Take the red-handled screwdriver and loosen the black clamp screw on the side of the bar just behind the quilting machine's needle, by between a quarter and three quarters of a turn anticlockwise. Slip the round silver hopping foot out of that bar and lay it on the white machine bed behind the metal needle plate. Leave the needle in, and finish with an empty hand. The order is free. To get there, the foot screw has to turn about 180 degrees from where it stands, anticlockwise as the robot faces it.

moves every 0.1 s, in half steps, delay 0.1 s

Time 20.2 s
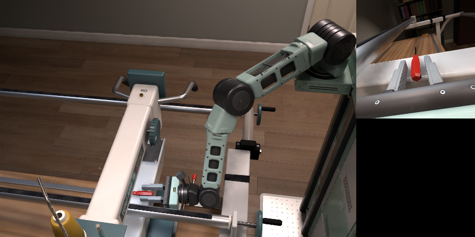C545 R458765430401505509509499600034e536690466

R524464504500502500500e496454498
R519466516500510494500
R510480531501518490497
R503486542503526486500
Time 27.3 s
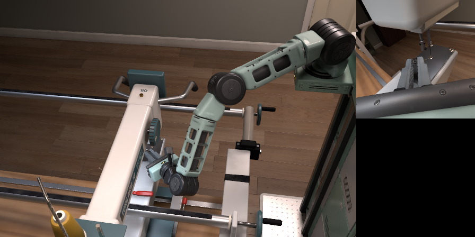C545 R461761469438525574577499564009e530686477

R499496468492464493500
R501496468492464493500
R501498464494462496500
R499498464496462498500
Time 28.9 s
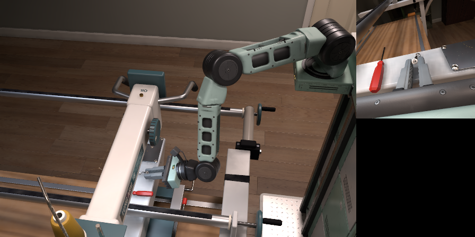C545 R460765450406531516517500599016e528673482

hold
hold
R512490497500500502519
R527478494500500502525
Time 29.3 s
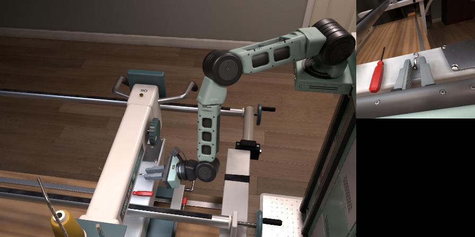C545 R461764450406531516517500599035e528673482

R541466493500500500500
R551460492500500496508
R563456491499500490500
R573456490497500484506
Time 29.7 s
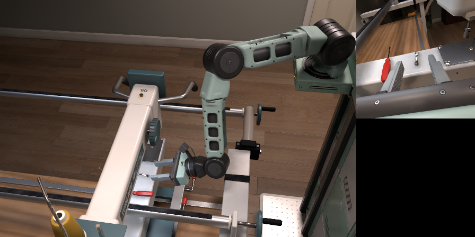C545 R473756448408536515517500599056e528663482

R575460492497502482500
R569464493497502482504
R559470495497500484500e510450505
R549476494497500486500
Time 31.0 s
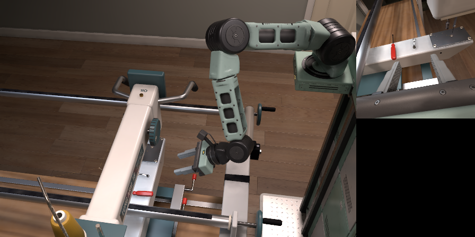C545 R489748446415550515517500599059e531648485

hold
hold
hold
hold
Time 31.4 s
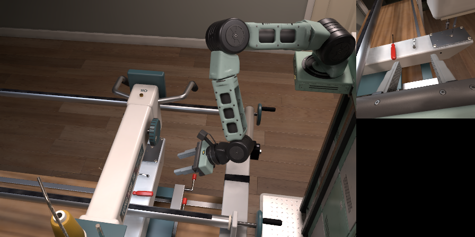C545 R489748446415550515517500599059e531648485

hold
hold
hold
hold
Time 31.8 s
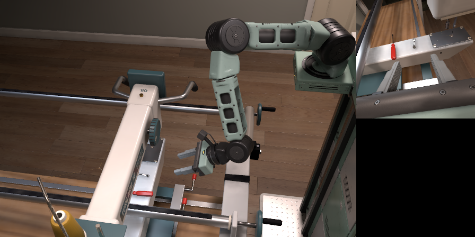C545 R489748446415550515517500599059e531648485

done
